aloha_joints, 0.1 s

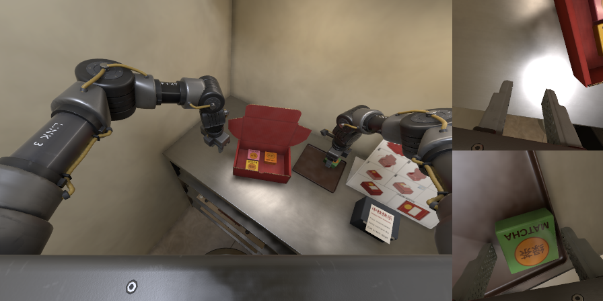R joints 75 36 -120 51 -54 -1 69, 580 -516 881, 4 -24 -97, 69 -69 20, 74. L joints 87 3 -109 78 -68 -7 123, 564 38 1001, 13 -2 -99, -67 -74 -7, 34. Torso joints 907. Base. Head 0 54. Camera 123 0 1593, 58 0 -81, 0 -100 0
[1.512, 0.055, -1.896, 1.361, -1.181, -0.114, 2.145, 0.31, 1.310, 0.629, -2.101, 0.895, -0.943, -0.014, 1.199, 0.67, 0.907, 0.000, 0.000, 0.000, -0.001, 0.950]

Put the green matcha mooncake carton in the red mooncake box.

[1.512, 0.055, -1.896, 1.361, -1.181, -0.114, 2.144, 0.31, 1.309, 0.627, -2.102, 0.890, -0.942, -0.011, 1.197, 0.46, 0.907, 0.000, 0.000, 0.000, 0.002, 0.949]
